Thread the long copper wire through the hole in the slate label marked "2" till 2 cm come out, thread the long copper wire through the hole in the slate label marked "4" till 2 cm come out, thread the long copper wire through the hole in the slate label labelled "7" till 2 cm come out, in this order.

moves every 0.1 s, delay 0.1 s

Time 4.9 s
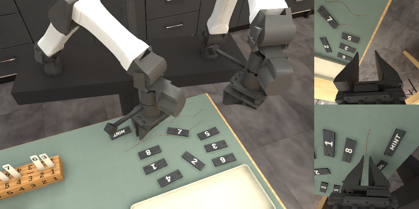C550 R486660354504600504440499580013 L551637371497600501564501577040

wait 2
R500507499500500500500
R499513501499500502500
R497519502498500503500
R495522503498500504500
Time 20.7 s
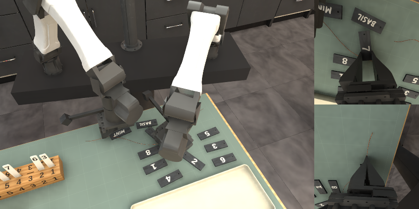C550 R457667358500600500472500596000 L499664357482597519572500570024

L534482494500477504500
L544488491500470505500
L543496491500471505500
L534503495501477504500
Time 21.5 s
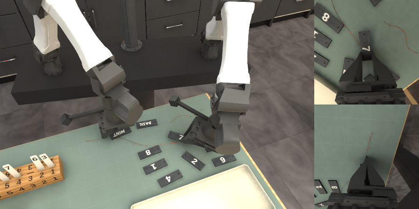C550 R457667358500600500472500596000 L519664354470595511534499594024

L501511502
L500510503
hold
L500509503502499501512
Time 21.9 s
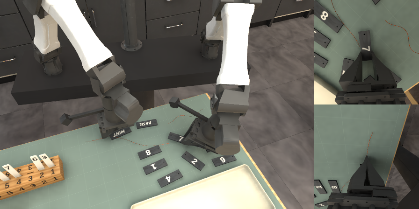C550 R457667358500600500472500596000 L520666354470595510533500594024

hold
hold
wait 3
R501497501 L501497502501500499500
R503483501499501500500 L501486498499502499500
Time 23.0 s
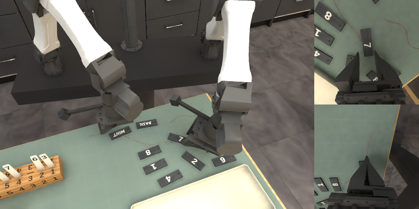C550 R457660359498600502475498597000 L520661352474596510538501592039

R517453489500521498500 L511500467493521486500
R513462493501525499500 L510505474496518487500
R508475495503533500500 L507508484498513491500
R505484496503540500500 L503509492500508495500
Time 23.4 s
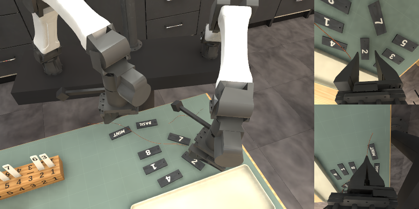C550 R463642355502600500499500600000 L525658338491600502560503580039

R504489496503543500500 L501507498
R504490497502542499500
R505490496502543499500
R505490496502545499500
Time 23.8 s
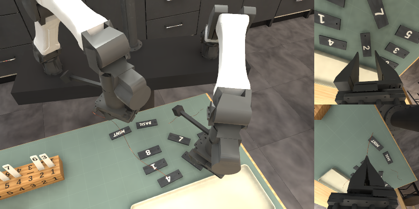C550 R464636354503600501548498587000 L526659336495600502564502577039

R505491496503545499500 L499504501501501499500
R505491497503543499500
R505491496503544499500
R505491496503545499500
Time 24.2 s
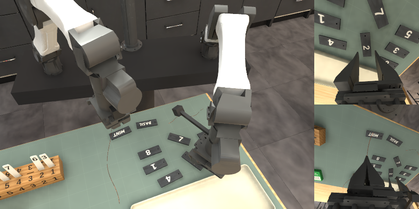C550 R466632352505600500588495548000 L526659336496600501564502577039

R504488496503544498500
R504483496502543497500
R504480497502544497500
R504480498502544497500
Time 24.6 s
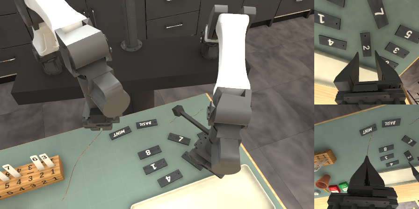C550 R468629351506600501600494493000 L526659336496600502564502577039

R503481499502544497500
R502484500503543497500
R503485498503543496500
R504488495502541494500
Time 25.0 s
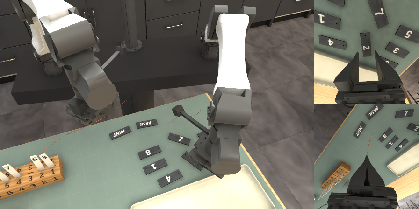C550 R470624350509600499581493441000 L526659336496600502564502577039

R504492494501534490500
R503497496499526484500
R502501497496519478500
R501504497494515475500
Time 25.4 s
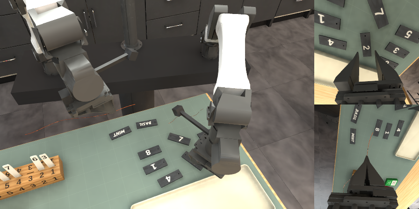C550 R471622348518598496546488412000 L526659336496600502564502577039

R501505497494512474500
R500505498494510475500
R500504499495508480500
R499501500496506485500
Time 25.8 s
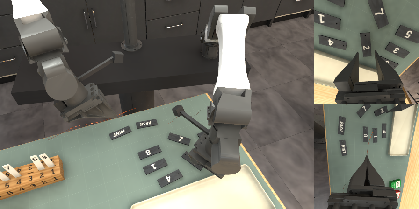C550 R472625347546587484525471408000 L526659336496600502564502577039

R500499500498504490500
hold
hold
hold
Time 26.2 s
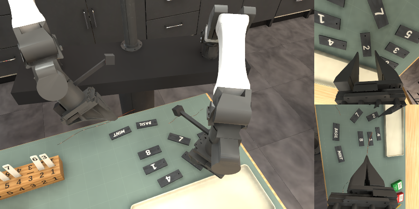C550 R472627347556580479516465408000 L526659336496600502564502577039

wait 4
L498509502
L497515503501500499500
L497520504
L498523505
L499521504502500499500
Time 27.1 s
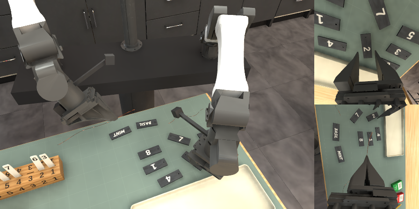C550 R472627347556580479516465408000 L525662336496600501564502577039

L499518503
L498515503
L498514503
L499513503
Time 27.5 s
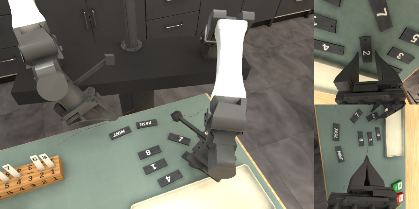C550 R472627347556580479516465408000 L525666336496600501564502577039

L499511503
hold
L499511503502500499461
hold
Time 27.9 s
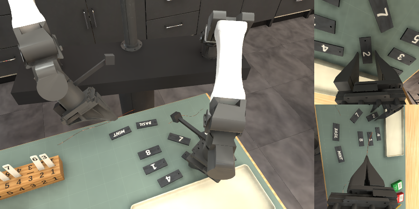C550 R472627347556580479516465408000 L525666336496600501564501577039

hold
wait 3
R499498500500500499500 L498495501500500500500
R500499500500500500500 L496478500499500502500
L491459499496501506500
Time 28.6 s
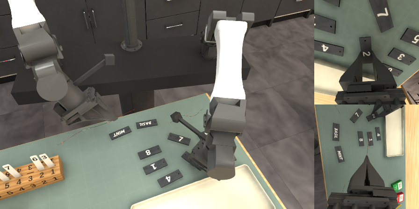C550 R472627347556580479516465408000 L525666336496600502564501577024

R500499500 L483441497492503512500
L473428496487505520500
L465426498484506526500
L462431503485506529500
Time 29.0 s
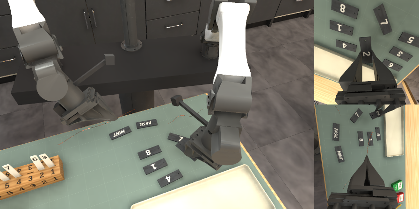C550 R472627347556580479516465408000 L519649336479598495565518574025

R500499498 L462437505487506529500
R499498489501500497500 L461438505488506529500
R500497478501499493500 L461437505488506529500
R500496471502499491500 L463444504488505525500
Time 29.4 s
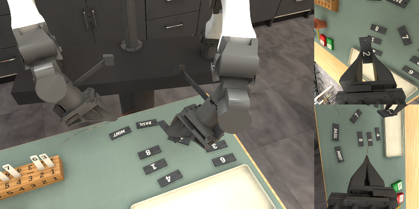C550 R472627345557579480515466407000 L505626337444581483557552564024

R500496472502500491500 L465456502489505521500
R500496482501500494500 L472474501493504513500
R500498490 L480488500496502507500
hold
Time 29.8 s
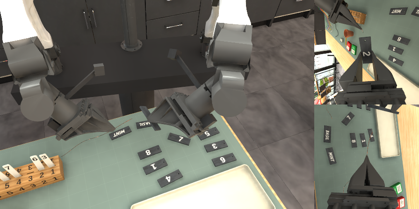C550 R471626337564575482512467406000 L494614337427565478546570555024

R501499496
L497494502
hold
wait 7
L493502500500500501500
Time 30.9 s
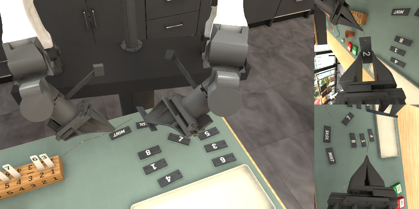C550 R471626337564575482512467406000 L493615337427564478545570555024

L489510497
L487512496500500500500
L487513495
L491513497
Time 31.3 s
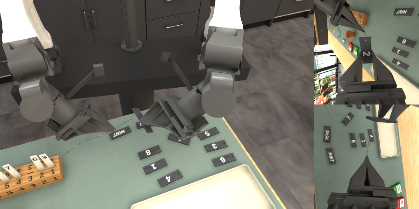C550 R471626337564575482512467406000 L490616336426564477545571554024

hold
L497507498501500500500
hold
hold
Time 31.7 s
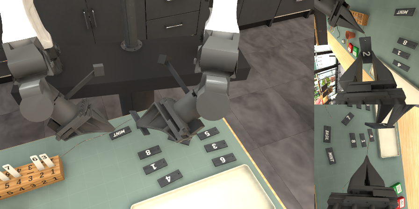C550 R471626337564575482512467406000 L488618336426564478545571554024

R502497500500498498500 L499502500500501500500
R503496503500497498500 L499500500499501500500
R503496503500497497500 L499500501498502500500
R502496502
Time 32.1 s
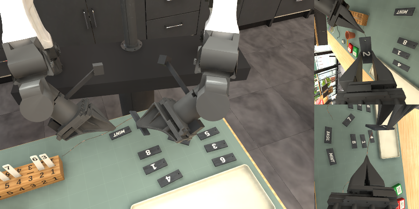C550 R472625338565574483513467406000 L488618336426564478545571554024

R503496502500498498500
R501497501
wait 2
R502497501500499498500 L498499500500500501500
R502497500501500498500 L498499500501499501500
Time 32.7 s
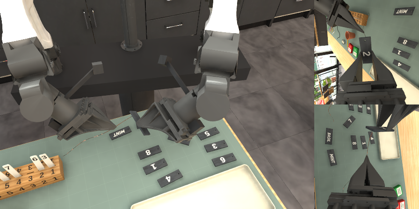C550 R472625339566573484513467406000 L488618336426564478546571553024

R502497500
L499499500
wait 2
R502497501501499498500
R502496502501499497500
R503495502501498497500
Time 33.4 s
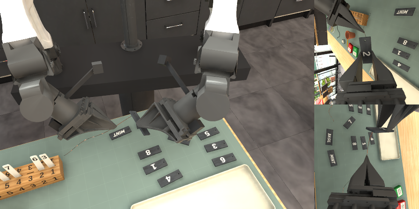C550 R472625339567573485513468406000 L488617336426564478545571554024

R503496502
R502496502500499498500
R501497500
hold
hold
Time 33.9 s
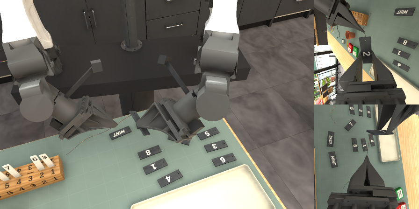C550 R473624340569571486514468406000 L488618336426564478545571554024

L497500500
L496502500
L494505500500500500500
L492509501502500500500
L491510502505499501500
L492511503509498503500
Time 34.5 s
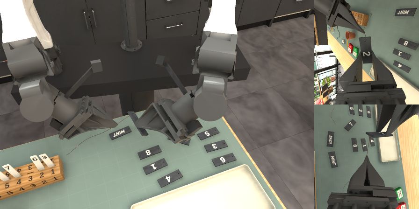C550 R473624340569571486514468406000 L487618336426564478545571555024

L494513503515495506500
L495515503520493508500
L495516504524491509500
L495515504526491510500
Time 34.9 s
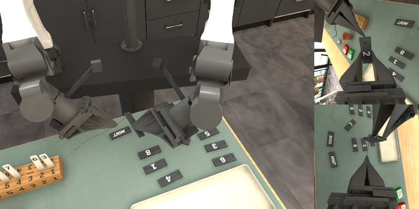C550 R473624340569571486514468406000 L485621337423562484536562570024

L495514504526491510500
L495513503526491510500
L494512505526491509500
L492511506525491509500
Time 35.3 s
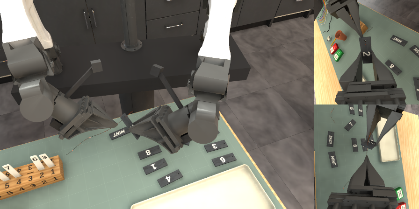C550 R473624340569571486514468406000 L483625338418557494520540590024

L493511506525491509500
L493511505524492509500
L493509505519494507500
L494507505513496505500
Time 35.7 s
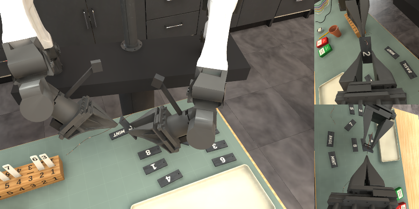C550 R473624339569571486514468406000 L481628340413549499506513599024

L495506504508498503500
hold
hold
hold
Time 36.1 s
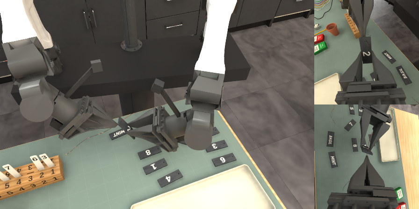C550 R473624340569571486514468406000 L480629340412547501503505600024

hold
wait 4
L499500501500500501525
L500498500
hold
